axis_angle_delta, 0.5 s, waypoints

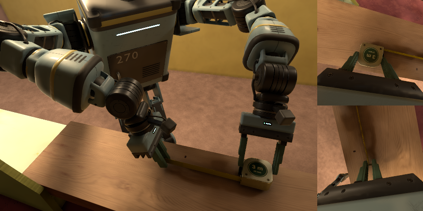R 580 -125 165, 26 26 -93, 71 -71 0, 13. L 710 65 177, 40 -40 -83, -71 -71 0, 65. Camera 903 -253 639, -72 29 -64, 43 90 -8

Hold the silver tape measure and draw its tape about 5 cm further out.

right position: -2.2 -2.2 0.0; rotation: 0.13 -0.19 0.97 0.2; gripper: 0.0
left position: 0.3 0.3 0.0; rotation: 0.19 0.03 0.98 0.2; gripper: 5.6
